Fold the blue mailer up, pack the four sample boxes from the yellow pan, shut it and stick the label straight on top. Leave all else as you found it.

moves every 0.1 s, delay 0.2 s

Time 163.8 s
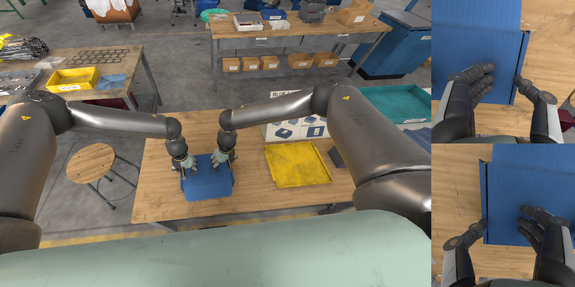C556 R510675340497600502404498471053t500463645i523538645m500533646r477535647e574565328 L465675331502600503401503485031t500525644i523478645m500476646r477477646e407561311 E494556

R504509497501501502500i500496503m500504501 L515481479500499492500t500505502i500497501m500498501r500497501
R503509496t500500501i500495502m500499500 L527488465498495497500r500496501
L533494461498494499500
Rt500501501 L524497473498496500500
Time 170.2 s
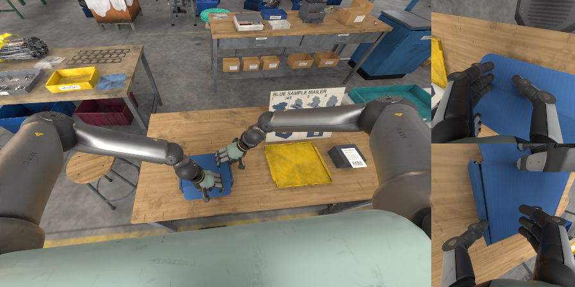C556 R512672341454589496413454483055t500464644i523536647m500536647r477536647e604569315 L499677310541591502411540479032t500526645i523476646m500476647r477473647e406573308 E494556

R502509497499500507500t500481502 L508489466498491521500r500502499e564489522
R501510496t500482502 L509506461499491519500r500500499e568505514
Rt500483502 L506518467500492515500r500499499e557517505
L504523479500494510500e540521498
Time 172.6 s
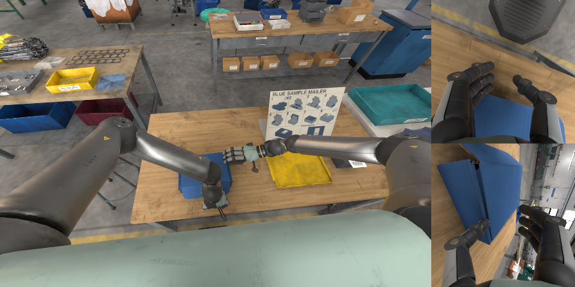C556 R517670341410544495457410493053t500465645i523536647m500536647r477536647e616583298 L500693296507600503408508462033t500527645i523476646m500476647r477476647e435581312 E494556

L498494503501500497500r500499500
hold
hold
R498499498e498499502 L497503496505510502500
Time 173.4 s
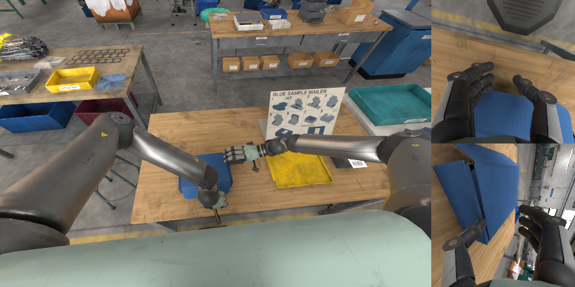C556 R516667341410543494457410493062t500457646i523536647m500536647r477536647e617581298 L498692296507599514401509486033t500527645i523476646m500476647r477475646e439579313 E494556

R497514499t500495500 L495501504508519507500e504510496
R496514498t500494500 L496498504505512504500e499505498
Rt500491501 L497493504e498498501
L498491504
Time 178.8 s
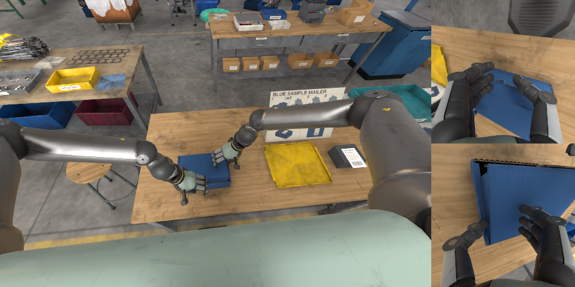C556 R509673341463593497409463481057t500462644i523536647m500536647r477536647e595567321 L479667307543590498411543486033t500527645i523476646m500476647r477475647e383564295 E494556

R502512497502497491500t500487502i500500499 L479502529503500511500
R502512497503498490500 L483506533503501513500
R502512497503498490500t500488501 L485508534503501514500e524490522
R503512498503497490500t500489501 L486509533504500514500
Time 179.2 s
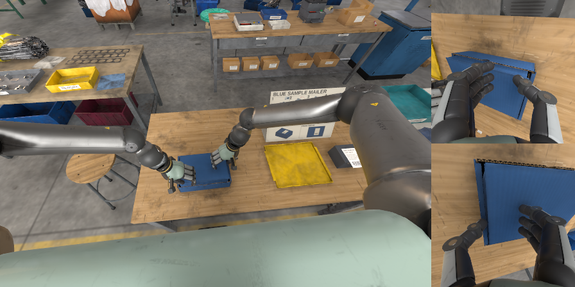C556 R508673340476597498406477477057t500461645i523536646m500536647r477536647e586566324 L467666318534594500407533487033t500527645i523476646m500476647r477476647e385559297 E494556

R503512498503497490500 L486509530504500514500
R504511498502498491500t500490501i500500501 L492511519502500513500
R504510499502499494500 L499514508500500511500
R505510499502499495500t500491501 L503517501500500510500
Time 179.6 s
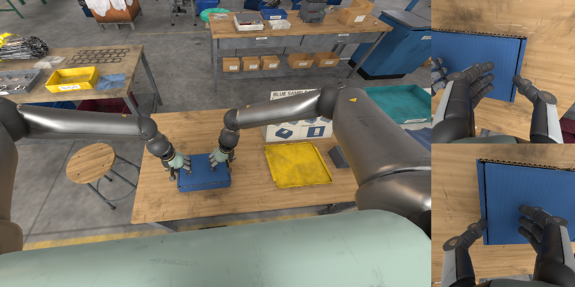C556 R507675339493600502404494474057t500461645i523536646m500536647r477536647e574566327 L460670331514599505402515488033t500527645i523476646m500476647r477476647e396557305 E494556

R506510499502499496500t500492501 L503516499500500509500
R506509499501499498500 L502509499499500506500
Rt500498500i500501501
Rt500501499 L500506499t500499500i500499501
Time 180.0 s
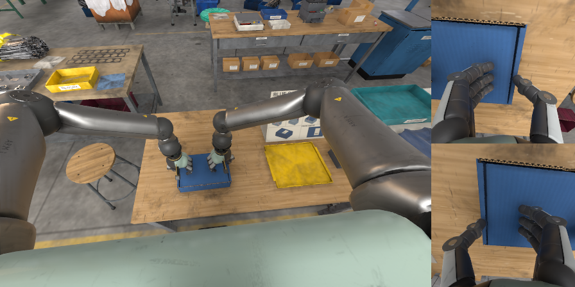C556 R506676339499600504404501473064t500455646i523536646m500537646r477536646e569566328 L460676333501600504401501488033t500527645i523476646m500477646r477476646e406560310 E494556

Rt500506499m500498500r500499500 Lm500498501
R506505498500501498500t500508499 L499503499500500500500i500498501r500498501
R510489496499506501500t500508500i500500502m500497501e512492500 L498487498499500497500m500497501e491490496
R514471494497511505500t500507500e530483497 L498469497498501494500t500498500i500498501m500497501r500498501e480478493
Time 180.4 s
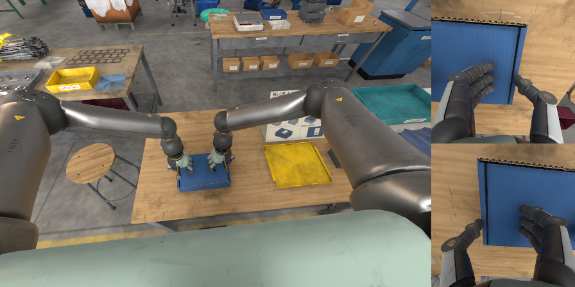C556 R507676339498600504404499473063t500456645i523536646m500537646r477537646e571566328 L460676333500600504401500489032t500527645i523477646m500477646r477477646e405560310 E494556

R515464495497516508500t500503500i500499500m500499500 L496464496499507495500t500499500m500499500
R518471493497521510500m500501500 L492471494500515497500i500501500m500501500r500501500
R520482495497524511500i500499499 L488482495501523500500i500501500m500501500r500501500
R521490498497527511500m500501500 L486490497502528503500
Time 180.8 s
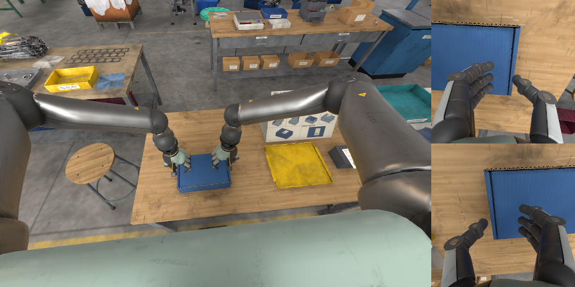C556 R512665336489599500401489493054t500463645i523536647m500535647r477536646e588560323 L459665330507600502400507496033t500526645i523475647m500475647r477475647e397550305 E494556

R522494500497528511500 L484493498502531504500
R522494499497528512500e544504472 L484493498502531503500e492495495
R522493498498528512500 L484493497502531503500e490498493
R521493497498528512500 L483493495502531503500
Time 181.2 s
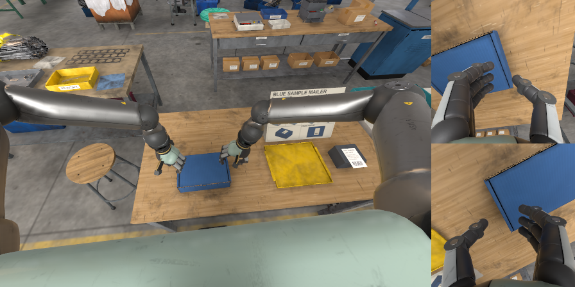C556 R521661336473596503410474533055t500463645i523535647m500536647r477536646e608562312 L452660330504600502408503539033t500526645i523476647m500475647r477476647e393546303 E494556

R520493497497528511500 L483493496503531503500e488499491
R521493498497528511500 L484493497503531504500e489499492
R520494498498528512500 L483494497502531504500
R520494498498528512500 L484493497502531503500e487497489
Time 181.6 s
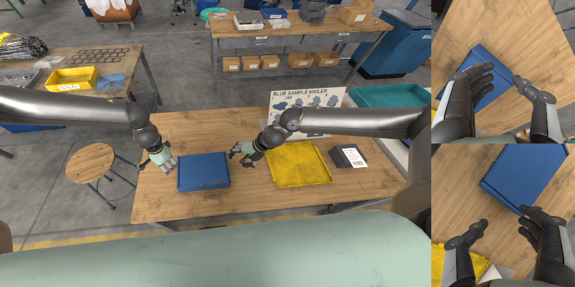C556 R530657336460591515438462569055t500463645i523535647m500536647r477536646e625563297 L444657329501600505436496577033t500526645i523476647m500475647r477476647e387544299 E494556

R521494497498528512500 L483493496502531503500e485502487
R519493497498525510500 L484493497503529503500
R511496498499515506500 L490496498502518502500
R503499499
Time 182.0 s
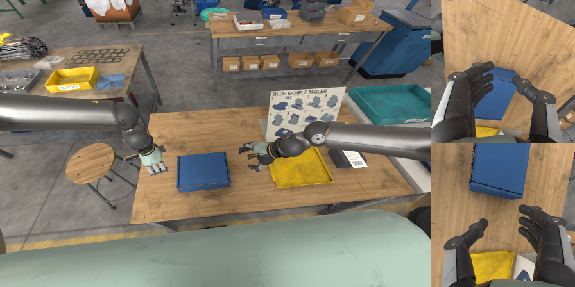C556 R539655336454584530479457588055t500463645i523535647m500536647r477536646e635563281 L437654328499600509478491597033t500526645i523476647m500475647r477476647e381543294 E494556

R500500500500501501500
hold
hold
hold
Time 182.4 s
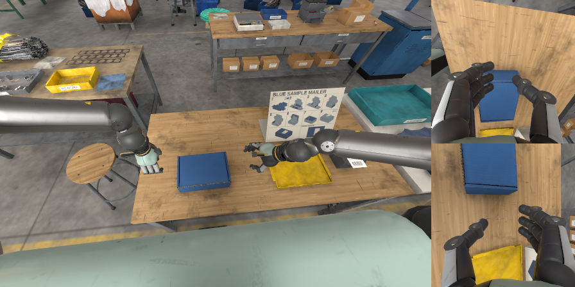C556 R541655336454582534490457590055t500463645i523535647m500536647r477536646e636563280 L436654328499599510489489599033t500526645i523476647m500475647r477476647e381543293 E494556

hold
R499499498 L500499498
R499499498 L500499498
R499499498
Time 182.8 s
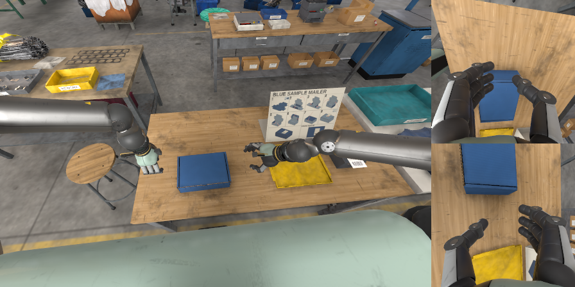C556 R541655336454582534490457590055t500463645i523535647m500536647r477536646e636563280 L436654328499599511488489599033t500526645i523476647m500475647r477476647e381543293 E494556

hold
hold
hold
B502494495
B505484485
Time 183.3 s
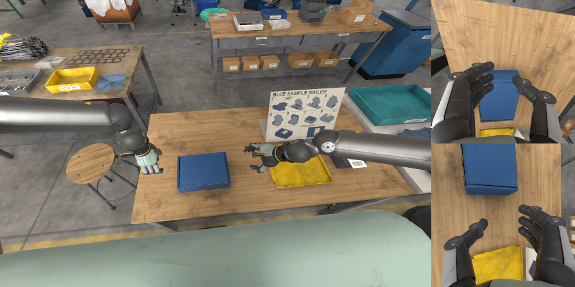C556 R541654335454582534490457590055t500463645i523535647m500536647r477536646e636563280 L436654328499599511488489599033t500526645i523476647m500475647r477476647e381543293 E494556

B508473475
B510463466
B512453458
B514446451
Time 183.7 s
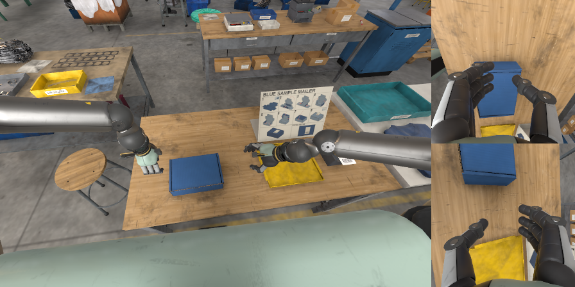C556 R542654336454582534489457590055t500463645i523535647m500536647r477536646e638563280 L437654328500599511488489599033t500526645i523476647m500475647r477476647e383543294 E494556

L502499498 B515442447
B516440444
B516439443
B515440444
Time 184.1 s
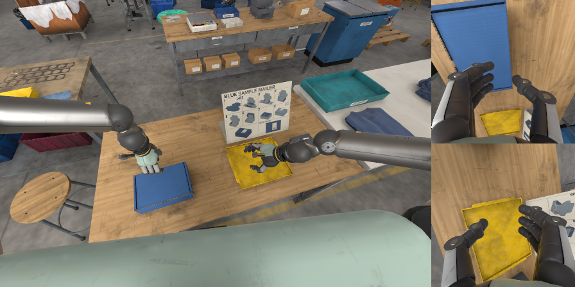C556 R541655335454582533490457590055t500463645i523536647m500536647r477536646e636563279 L436654328499599510488490599033t500526645i523476647m500475647r477476647e381543293 E494556

B514443447
B513448452
B512455459
B510465468
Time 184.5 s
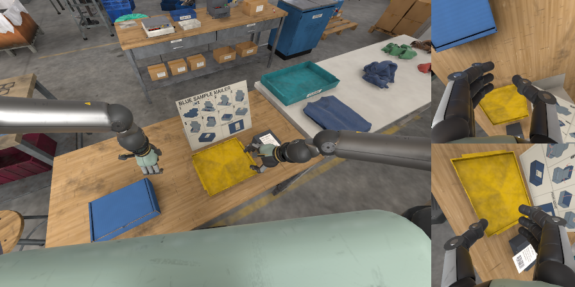C556 R541655335454582533490457590055t500463645i523535647m500536647r477536646e635563279 L435654327499599510488490599033t500526645i523476647m500475647r477476647e380543292 E494556

B507475477
B504487487
hold
hold
